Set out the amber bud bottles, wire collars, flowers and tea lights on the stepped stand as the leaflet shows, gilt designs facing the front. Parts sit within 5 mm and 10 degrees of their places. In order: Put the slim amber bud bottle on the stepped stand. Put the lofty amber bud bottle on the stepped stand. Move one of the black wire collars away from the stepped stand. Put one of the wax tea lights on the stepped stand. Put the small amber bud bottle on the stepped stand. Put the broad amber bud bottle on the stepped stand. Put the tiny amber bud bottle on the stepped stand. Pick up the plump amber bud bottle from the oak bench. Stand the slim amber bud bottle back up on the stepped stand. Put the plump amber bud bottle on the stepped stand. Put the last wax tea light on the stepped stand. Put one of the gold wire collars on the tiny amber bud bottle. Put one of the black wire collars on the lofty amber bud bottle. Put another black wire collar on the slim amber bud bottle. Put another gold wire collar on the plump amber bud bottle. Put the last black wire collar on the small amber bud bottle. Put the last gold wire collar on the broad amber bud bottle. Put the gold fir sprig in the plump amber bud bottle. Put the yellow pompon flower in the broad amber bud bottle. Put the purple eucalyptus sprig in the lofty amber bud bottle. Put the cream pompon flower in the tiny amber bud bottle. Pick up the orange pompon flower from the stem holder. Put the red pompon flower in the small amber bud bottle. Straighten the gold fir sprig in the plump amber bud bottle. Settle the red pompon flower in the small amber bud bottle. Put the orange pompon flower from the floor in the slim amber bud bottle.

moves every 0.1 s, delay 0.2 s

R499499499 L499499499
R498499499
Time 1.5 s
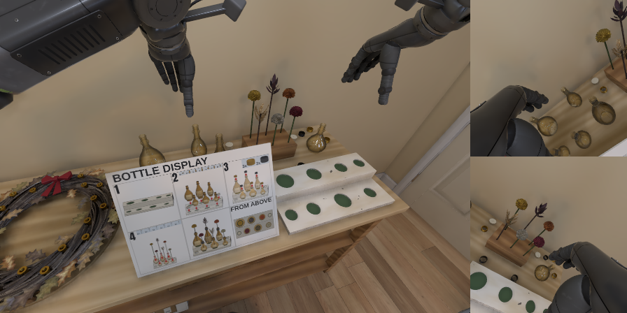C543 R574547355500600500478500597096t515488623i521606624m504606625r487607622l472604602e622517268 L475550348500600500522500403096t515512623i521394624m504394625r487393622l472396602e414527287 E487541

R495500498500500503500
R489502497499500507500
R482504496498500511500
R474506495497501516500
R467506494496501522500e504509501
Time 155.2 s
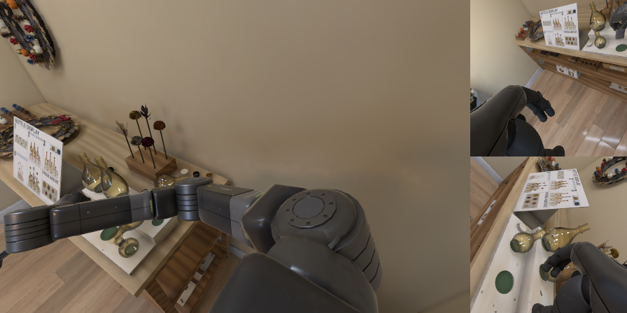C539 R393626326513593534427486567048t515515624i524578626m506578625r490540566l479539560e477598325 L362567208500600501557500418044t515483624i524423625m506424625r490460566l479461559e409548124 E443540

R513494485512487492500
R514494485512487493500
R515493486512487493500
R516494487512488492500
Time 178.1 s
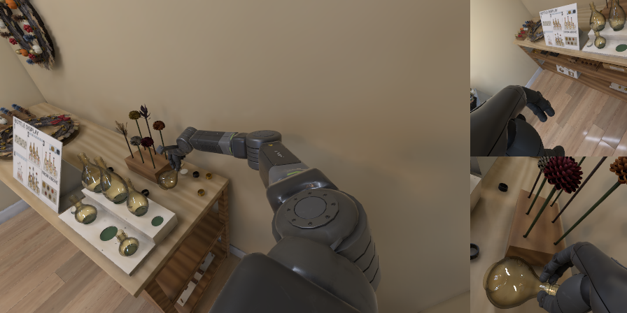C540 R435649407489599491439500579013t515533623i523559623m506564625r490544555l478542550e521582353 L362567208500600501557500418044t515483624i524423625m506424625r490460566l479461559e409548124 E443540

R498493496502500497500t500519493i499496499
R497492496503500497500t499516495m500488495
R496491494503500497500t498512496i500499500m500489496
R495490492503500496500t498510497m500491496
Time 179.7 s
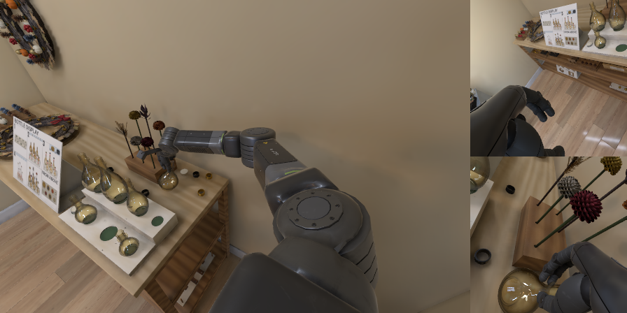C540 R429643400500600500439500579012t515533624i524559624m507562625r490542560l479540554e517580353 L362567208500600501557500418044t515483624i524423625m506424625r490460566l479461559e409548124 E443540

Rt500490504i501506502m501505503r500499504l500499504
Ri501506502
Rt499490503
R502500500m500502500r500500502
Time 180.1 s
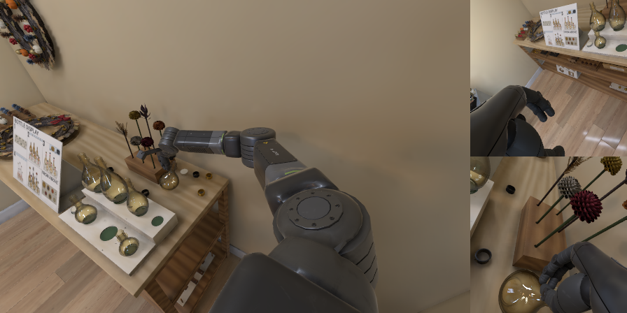C540 R429643400500600500439500579000t516542622i523556624m506556624r490542558l478541553e517580353 L362567208500600501557500418044t515483624i524423625m506424625r490460566l479461559e409548124 E443540

Rr500500502l500500502
hold
Rr500500502
Rr500500502
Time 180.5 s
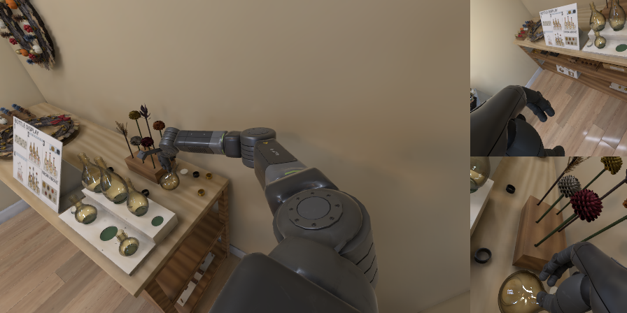C540 R429643400500600500439500579014t515532625i524561625m506561625r490541563l478540557e517580353 L362567208500600501557500418044t515483624i524423625m506424625r490460566l479461559e409548124 E443540

R499499498l501499501
R496498497r500499501
R494498495r500499501
R493498495
R493498494
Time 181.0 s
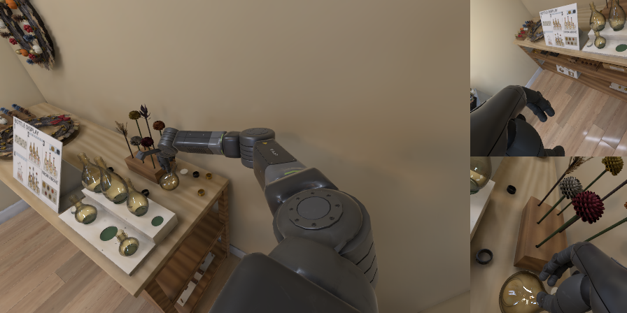C540 R428643399500600500439500579014t515532625i524561626m506561625r490541566l479539559e517580353 L362567208500600501557500418044t515483624i524423625m506424625r490460566l479461559e409548124 E443540

R494498495
R494498495
R494498495
R493498495
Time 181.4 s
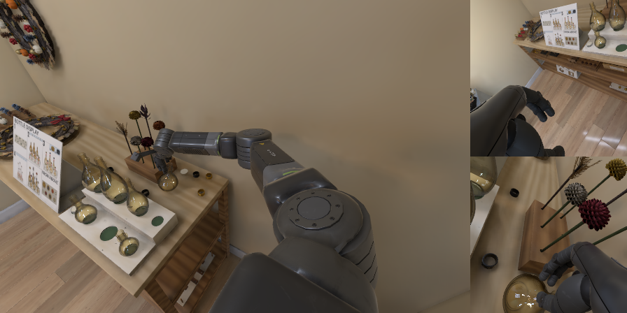C540 R425643397500600500439500579014t515532625i524561626m506561625r490540566l479539559e514580352 L362567208500600501557500418044t515483624i524423625m506424625r490460566l479461559e409548124 E443540

R494498495
R494498495
R494497495
R493497495
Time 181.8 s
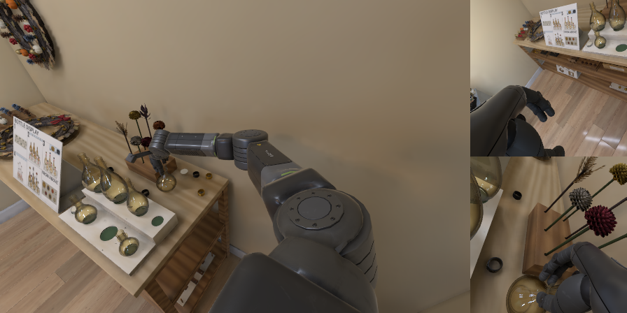C540 R422643395500600500439500579014t515532625i524561626m506562625r490540566l479539559e512581352 L362567208500600501557500418044t515483624i524423625m506424625r490460566l479461559e409548124 E443540

R494496495
R494496495
R493496495
R493495494
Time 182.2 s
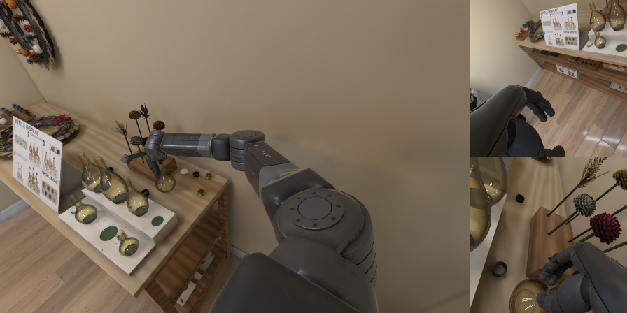C540 R419642393500600500439500579014t515532625i524561626m506562625r490540566l479539559e510581351 L362567208500600501557500418044t515483624i524423625m506424625r490460566l479461559e409548124 E443540

R494493495
R496494496
hold
hold
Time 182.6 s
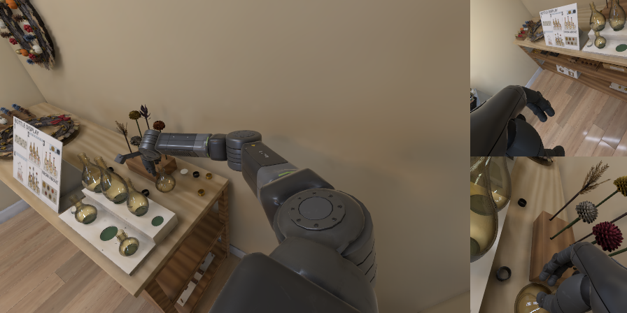C540 R416640391500600500439500579014t515532625i524561626m506562625r490540566l479539559e508581351 L362567208500600501557500418044t515483624i524423625m506424625r490460566l479461559e409548124 E443540

hold
R501488500t500497500i500503500m500503500
R501476500t500492500i500509500m500509500
R501466500t500486500i500514500m500514500
R502462500t500486500i500514500m500514500
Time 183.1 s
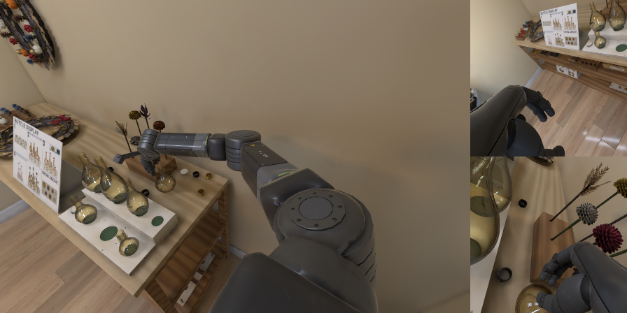C540 R416638391500600500439500579015t515532625i524562626m506562625r490540566l479539559e507580351 L362567208500600501557500418044t515483624i524423625m506424625r490460566l479461559e409548124 E443540

R501453500e501478506
R501447500500501500500
R503448501500505500500
R506457502500510500500
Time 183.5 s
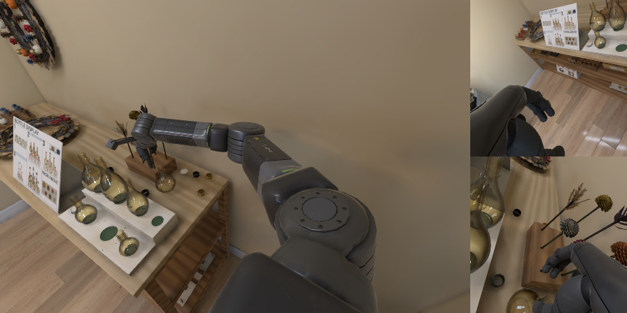C540 R416623391499600500439500579045t515517625i524577626m506577625r490540566l479539559e508574353 L362567208500600501557500418044t515483624i524423625m506424625r490460566l479461559e409548124 E443540

R507478504500515500500
R508497504500518500500
R509511504499519499500
R509514505500519499500
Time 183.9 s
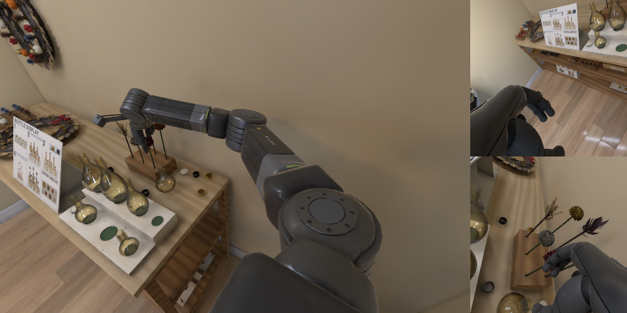C540 R417607392499600500449499586048t515516625i524578626m506578625r490540566l479539559e508567354 L362567208500600501557500418044t515483624i524423625m506424625r490460566l479461559e409548124 E443540

R509514505500520500500
R509514504500520500500
R510518504500519500500
R509523504500517499500e490506496
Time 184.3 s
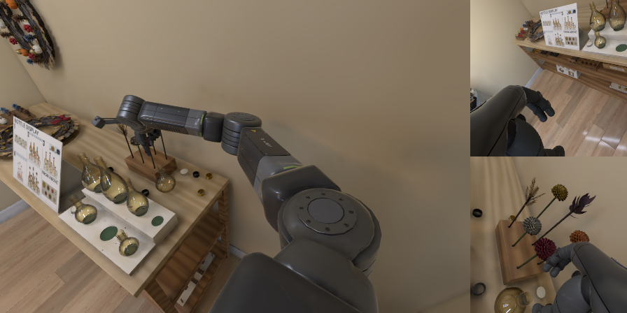C540 R420612394500600500474500597048t515516625i524578626m506578625r490540566l479539559e505569353 L362567208500600501557500418044t515483624i524423625m506424625r490460566l479461559e409548124 E443540

R506525503500512499500
R503522502
R501514500
hold
